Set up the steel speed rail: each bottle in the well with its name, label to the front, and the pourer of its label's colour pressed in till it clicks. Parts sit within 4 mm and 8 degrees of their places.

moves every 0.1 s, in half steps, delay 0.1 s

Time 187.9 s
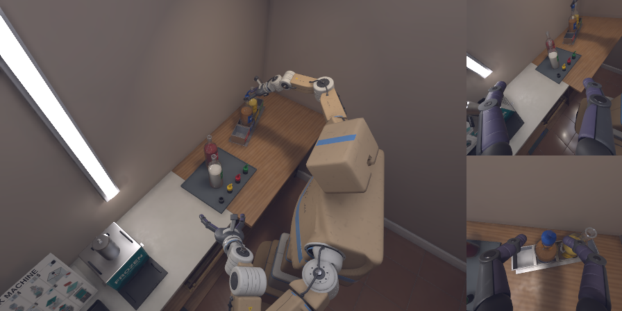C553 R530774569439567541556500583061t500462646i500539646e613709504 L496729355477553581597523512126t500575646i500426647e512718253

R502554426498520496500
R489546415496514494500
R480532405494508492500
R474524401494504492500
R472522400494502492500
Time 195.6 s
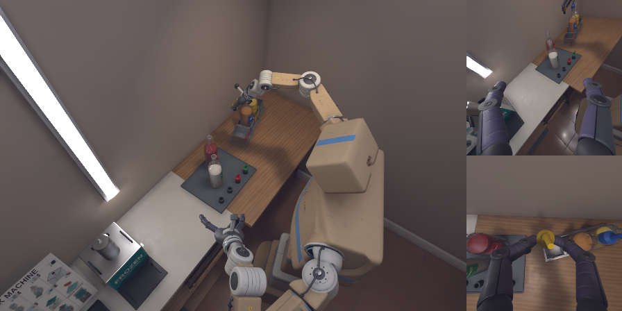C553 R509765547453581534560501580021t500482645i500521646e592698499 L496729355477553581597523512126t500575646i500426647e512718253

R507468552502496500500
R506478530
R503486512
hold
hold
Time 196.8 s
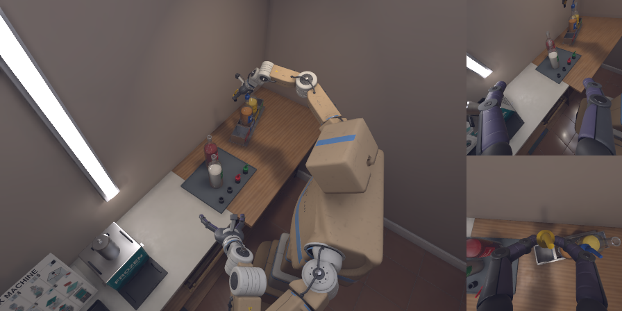C553 R510761554452581534558500581021t500482645i500521646e588697498 L496729355477553581597523512126t500575646i500426647e512718253

hold
B500497500
B500487500
B499475499
B498463499
B498454498
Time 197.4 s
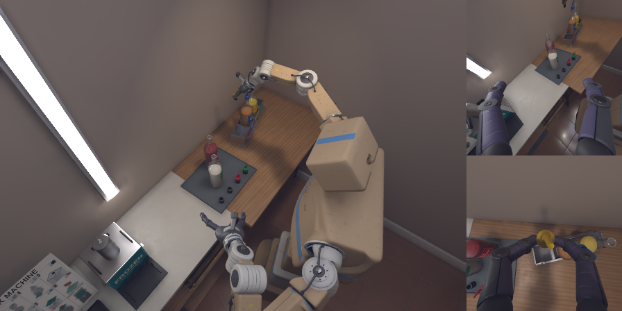C553 R512760560453581535558499581021t500482645i500521646e592697507 L498729361478553582597523512126t500575646i500426647e515718263

B498447498
R502498500 B498443498
B498442498
B498445498
B498452498
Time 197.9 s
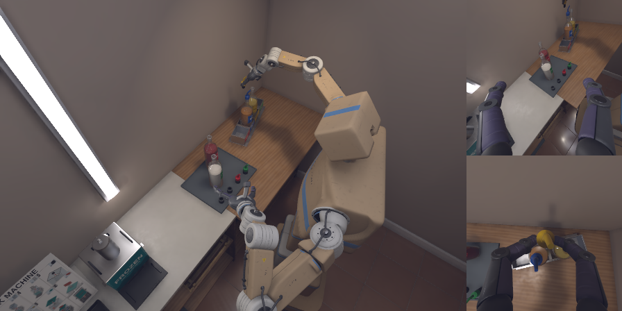C553 R524761586453581534559500581021t500482645i500521646e602697529 L508729388478553582597523511126t500575646i500426647e524718285

B499460498
B499470499
B499484499
hold
hold
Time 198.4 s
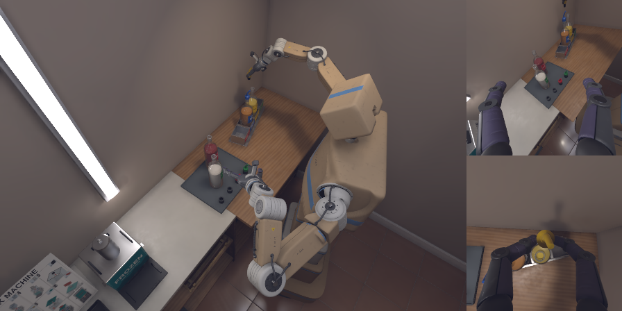C553 R532761605453581535559500581021t500482645i500521646e610697547 L516729406478554582597523511126t500575646i500426647e531719302

hold
hold
hold
hold
hold
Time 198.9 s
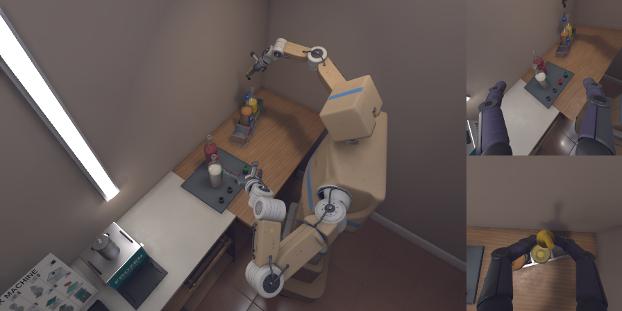C553 R532761604453581535559500581021t500482645i500521646e609697547 L515729406479553582597523510126t500575646i500426647e530718303

hold
R507496488
R515498479
R524500468
R530504462
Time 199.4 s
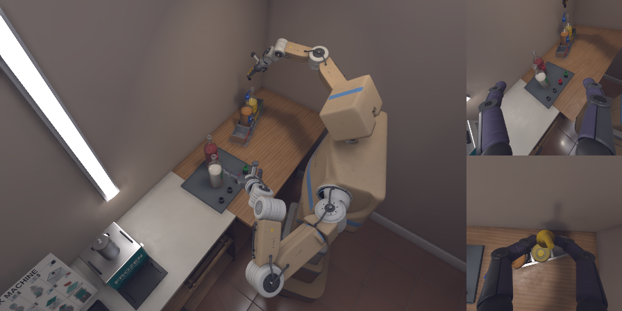C553 R533761602453581535559500580021t500482645i500521646e615697548 L515729405478553582597523510126t500575646i500426647e530718303

R522516471
R513528483
R506534492
R502538496
R502538498500498500500
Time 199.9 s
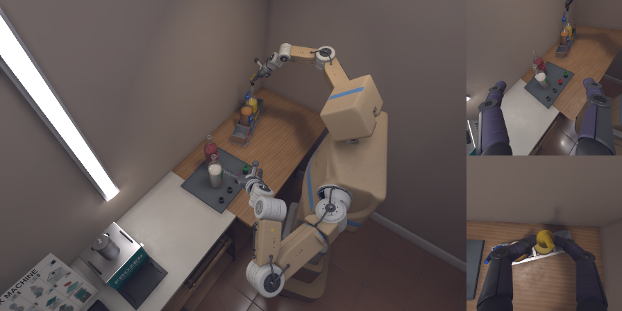C553 R537768597453581535559500580021t500482645i500521646e619700550 L515729406478553582597523511126t500575646i500426647e530718303

R504536498
R504534498
R502534496
R502532496
R502526496 L502498498
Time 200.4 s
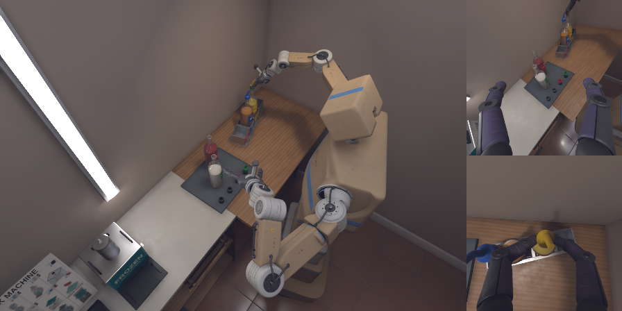C553 R537778597453581535559500581021t500483645i500521646e619704550 L515729406478553582597523511126t500575646i500426647e530718303

R504528496t500535479i500447461
R504530498t500536478i500447462
R504530500
hold
hold
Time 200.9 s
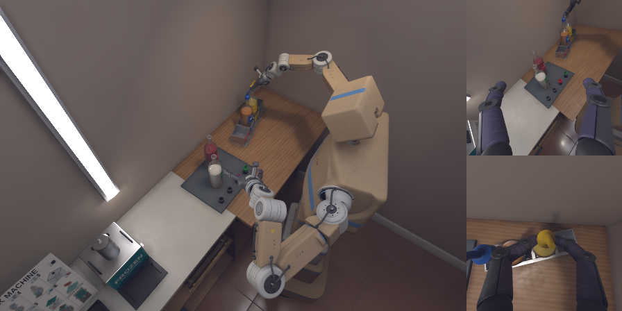C553 R537779597452580536559499581021t500484644i500522645e618705550 L516729405478553582597523511126t500575646i500426647e530719303

R506518498
R506508498
R504498500
R504488498
R504488496
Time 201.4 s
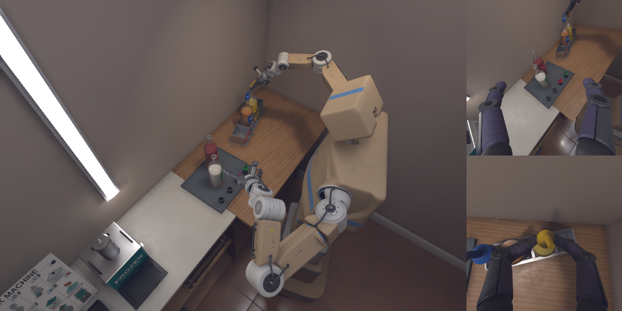C553 R537779597453581535559499581021t500483644i500521646e618704550 L515729406478553582597523511126t500575646i500426647e530719303

hold
hold
hold
R502492496t500529484i500457475
R502494496t500511496i500483495
Rt500499500i500501500
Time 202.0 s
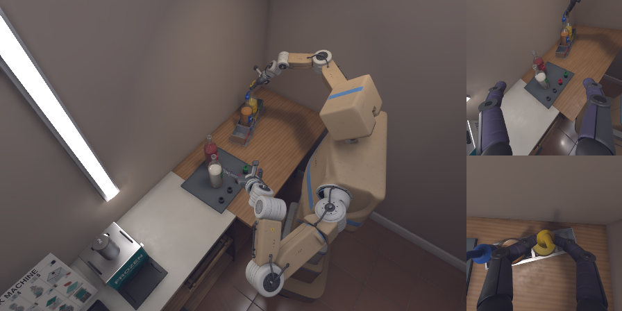C553 R537778597453581535559500581022t500482645i500522646e619704551 L515729406478553582597523510126t500575646i500426647e530718303

Rt500497500i500503500
hold
hold
R502490496t500493500i500505500
R504478496t500484501i500515500
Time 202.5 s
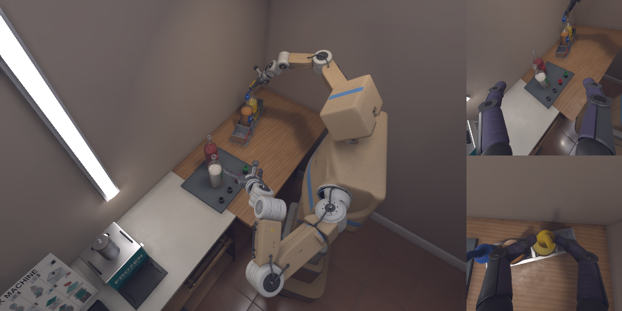C553 R537778597453581534559500581030t500478645i500526646e619704551 L515729406478553582597523511126t500575646i500426647e530718303

R508462494t500484501i500514500
R509452487502496502500i500509501
R518458471502490504500t500495500i500503500
R527470452504486506500
R522488433504484508500
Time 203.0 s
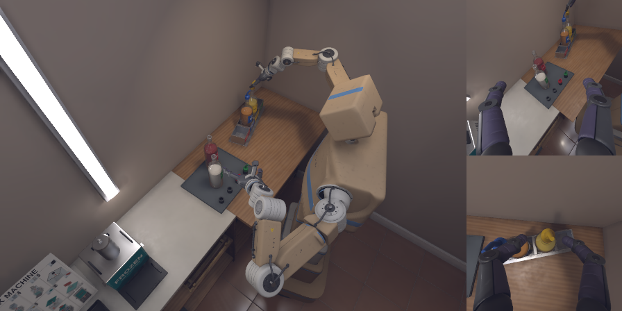C553 R540768591448579533554500584059t500462646i500538646e628702552 L515729406478553582597523510126t500575646i500426647e530718303

R511502417502482508500
R488506407502486506500
R470504406500492502500e476488497
R460502400500494500500e454478495
R458500400500494500500
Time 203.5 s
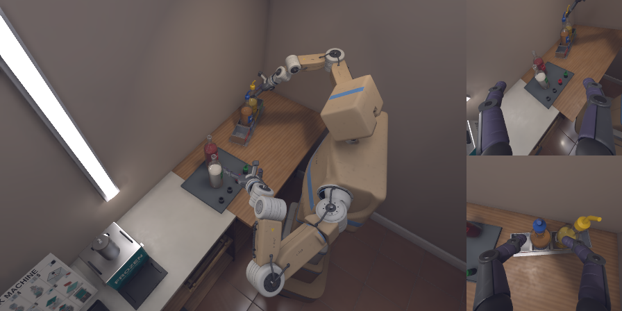C553 R536770567442576529544500590059t500462646i500538646e630702552 L515729406478553582597523511126t500575646i500426647e530719303

R458500398500494500500
R460500400500494502500
R460500400
R458500400498496500500
R454502403500494500500e414480463
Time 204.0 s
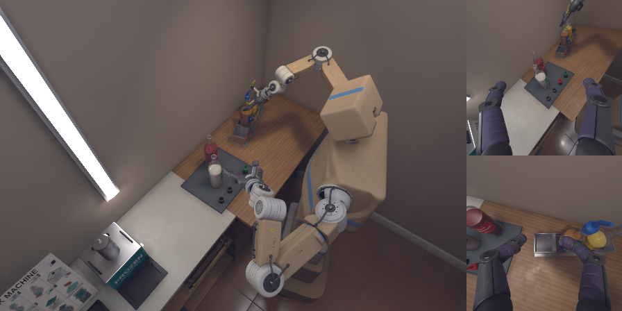C553 R524771540440576526540500591059t500462646i500538646e610697547 L515729406478553582597523511126t500575646i500426647e530718303

R454504407500494502500e413482455
R452504407500496502500
R448506407500496502500
R446508409500496504500
R447510411502496504500
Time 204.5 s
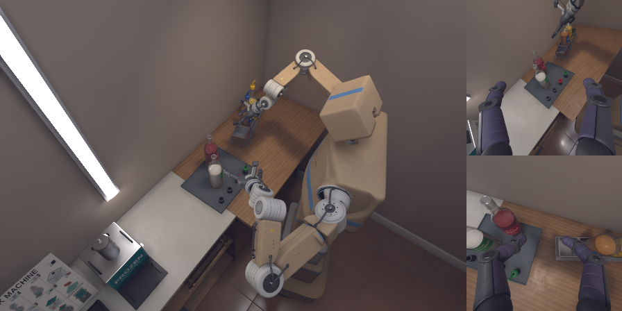C553 R511773518438575525537500593059t500462646i500538646e592695536 L515729405478553582597523511126t500575646i500426647e530718303

R446508409502496504500
R449508413500496504500
R453508421500496504500
R460506434500496504500
R473502454
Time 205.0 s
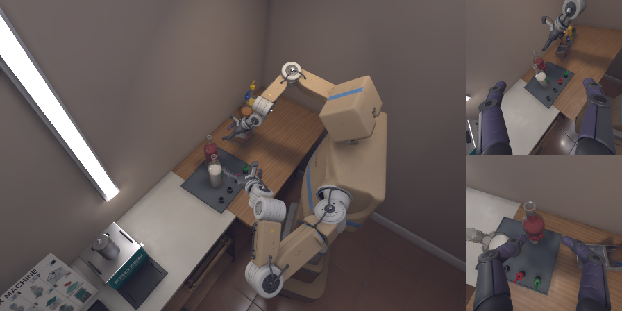C553 R495776493435573523534500594059t500462646i500538646e572699514 L515729405478553582597523511126t500575646i500426647e530718303

R486500473500498502500
R495498488
R502498498
hold
hold
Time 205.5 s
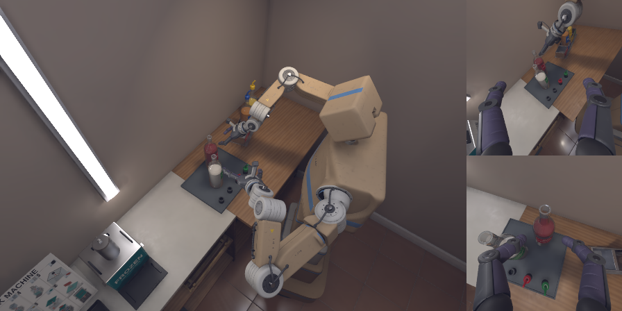C553 R493776489434572523533500594059t500462646i500538646e570700511 L515729405478553582597523511126t500575646i500426647e530718303

hold
hold
R504496504
R504496506
R504498506
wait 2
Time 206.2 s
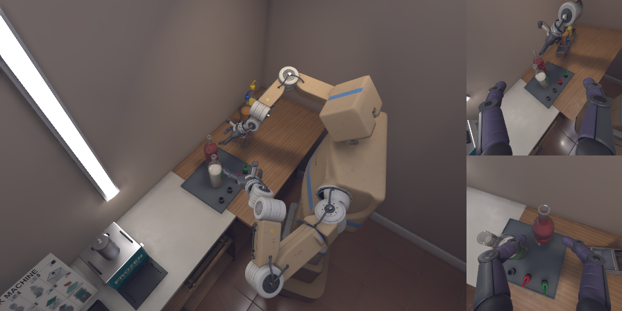C553 R493776490434572523533500595059t500462646i500538646e570700511 L515729405478553582597523511126t500575646i500426647e530718303

hold
R498500504t500505500i500495500
R490506507
R477516509
R467524510t500505500i500495500
R457532513i500495500
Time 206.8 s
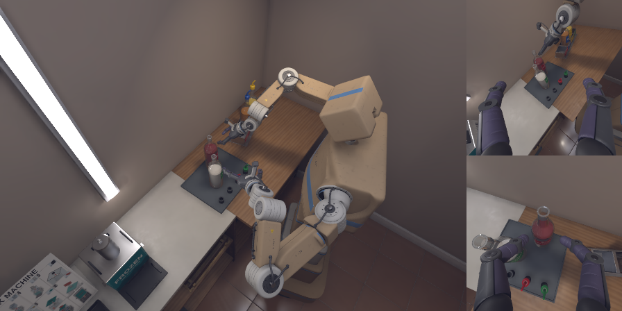C553 R489779491435572523533500594050t500467646i500534646e568703509 L515729405478553582597523511126t500575646i500426647e530718303

R453534515t500504500
R455534515t500504500i500495500
R463528514t500504500i500495500
R475520510t500504500i500495500
R486510507t500504500i500495500
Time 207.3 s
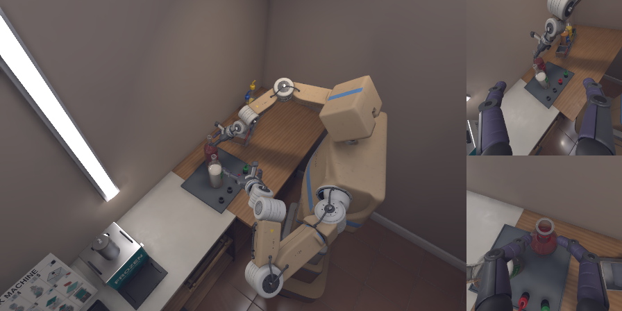C553 R476788495435572523533500594037t500473646i500527646e565712503 L515729405478553582597523511126t500575646i500426647e530718303

R496502504t500504500i500495500
Rt500504500i500495500
Rt500504500i500495500
Rt500504500i500495500
Rt500504500i500501500
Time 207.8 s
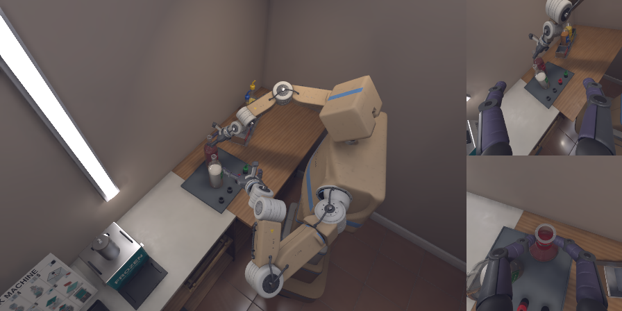C553 R475789495434572523533500594025t500479646i500521647e565713502 L515729405478553582597523511126t500575646i500426647e530718303

Rt500501500i500501500
Rt500510496i500482493
Rt500521491i500464483
R504496502t500529484i500455473
R504490500
R504482500t500529484
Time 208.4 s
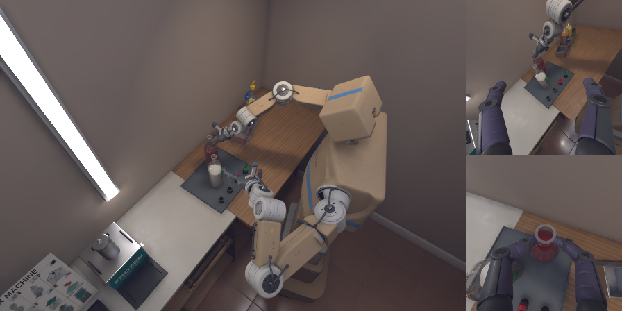C553 R475789496435572523533500595020t500482645i500519646e565712502 L515729405478553582597523511126t500575646i500426647e530718303

R504470502
R509458510500502502500
R519454519500504502500
R532448532500508502500
R539446542500510502500
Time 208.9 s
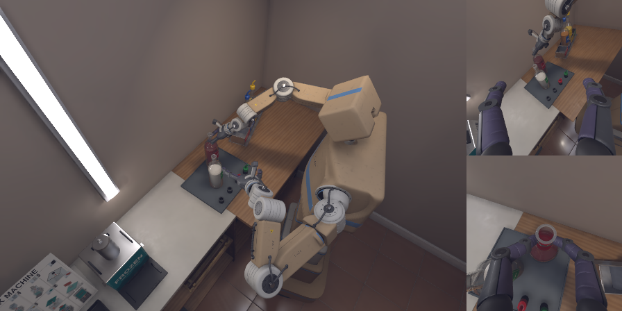C553 R477783498435572524534500594019t500483645i500519646e567706507 L515729405478553582597523511126t500575646i500426647e530718303

R545452553500510502500
R554460563500512500500
R560466573500514500500
R567470578502514500500e539476554
R571474584500516500500e545478555
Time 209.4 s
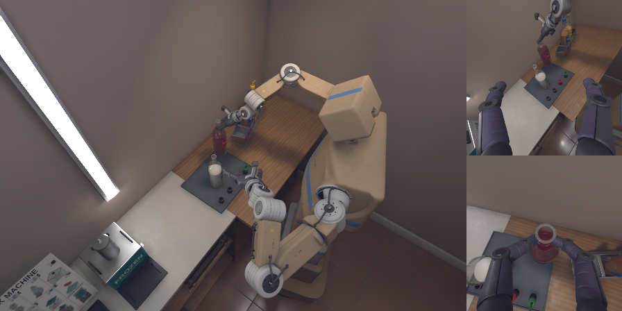C553 R490773514437571531545500590019t500483645i500519646e577698522 L515729405479553582597523510126t500575646i500426647e530718303

R573476588500516500500e552484557
R571482586500516498500e551490551
R569482584500516500500e553492547
R562486572500514500500e548496539
R554490561500512500500e540498530
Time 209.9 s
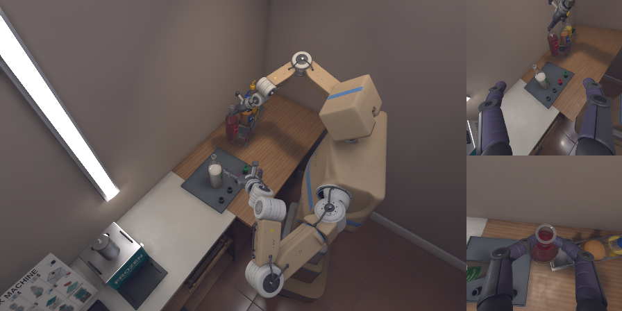C553 R508770538442571540557501582019t500483645i500519646e593695537 L515729406478553582597523510126t500575646i500426647e530718303

R545492549500510498500e531500522
R536492538500508498500e525502517
R528492526500506500500e517502511
R519494517e508500506
R510492507500502500500
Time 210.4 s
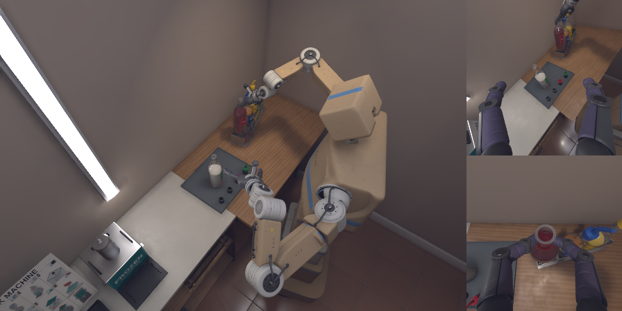C553 R518770550446572543563500578019t500483645i500519646e601695542 L515729406478553582597523510126t500575646i500426647e530718303

R506490500
hold
hold
hold
hold
